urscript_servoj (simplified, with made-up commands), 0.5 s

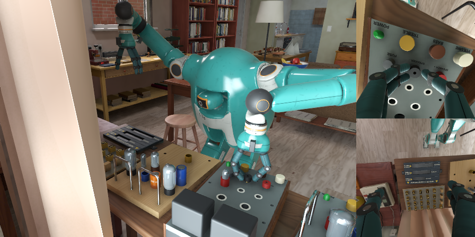R joints 18 128 37 111 133 -98 -46, 363 -299 321, 0 0 -100, 0 100 0, 126, tips 0 -75 146, 12 74 147, -12 74 147. L joints 83 97 -59 124 -84 81 160, 417 330 80, 1 -1 -100, -36 93 -1, 23, tips 0 21 145, 12 -20 147, -12 -20 146. Torso joints 391. Base. Camera 1058 603 520, -70 -61 -36, -66 75 1
right: servoj([0.3211, 2.2294, 0.6412, 1.9370, 2.3225, -1.7044, -0.8025])
right: rq_move(0)
right: set_thumb([0.000, -0.075, 0.146])
right: set_index([0.012, 0.074, 0.147])
right: set_middle([-0.012, 0.074, 0.147])
left: servoj([1.4483, 1.6930, -1.0215, 2.1567, -1.4692, 1.4064, 2.7900])
left: rq_move(208)
left: set_thumb([0.000, 0.021, 0.145])
left: set_index([0.012, -0.020, 0.147])
left: set_middle([-0.012, -0.020, 0.146])
set_torso([0.391])
set_base([0.000, 0.000, 0.0000])

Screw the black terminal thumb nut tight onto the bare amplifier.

left: servoj([1.4483, 1.6931, -1.0215, 2.1568, -1.4691, 1.4065, 2.7891])
left: rq_move(229)
left: set_thumb([0.000, 0.015, 0.145])
left: set_index([0.012, -0.014, 0.146])
left: set_middle([-0.012, -0.014, 0.147])
